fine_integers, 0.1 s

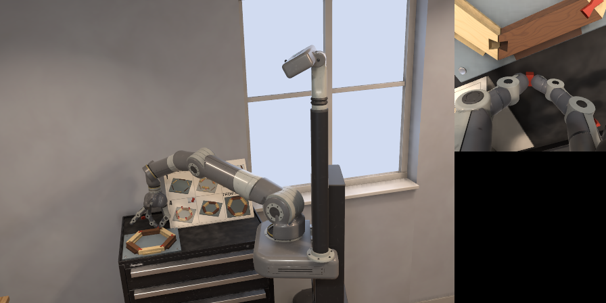R 685 -427 26, 3 -1 -100, 99 -12 3, 3, tips 0 -15 176, 30 125 157, 0 11 179, -30 125 157. Base. Camera 15 1476 1007, 15 -94 -30, -99 -13 -7
68549,-42688,2620,23295,20717,302,268,0,-1456,17649,3034,12463,15671,0,1142,17917,-3034,12451,15683,0,0,0

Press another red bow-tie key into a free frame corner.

68549,-42687,2562,23299,20719,301,0,0,-856,17349,3034,11863,16171,0,142,17417,-3034,11851,16183,0,-1,0
